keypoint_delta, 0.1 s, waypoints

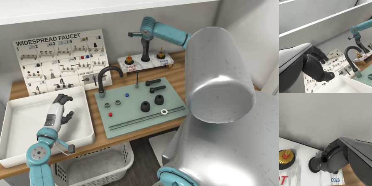R 45 586 981, -1 100 0, 13 0 99, 25, tips 15 27 125, 22 65 125, 4 67 126. L -265 561 508, 15 52 84, 8 84 -53, 40, tips 15 -19 124, 21 -75 125, 4 -74 125. Base. Camera 709, 1 69 73, 100 -2 0

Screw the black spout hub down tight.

R499500500497500517508500485t502523493i498486495m500491497 L501499501500505495498499501t500501500i500500500m500500500 B500500500
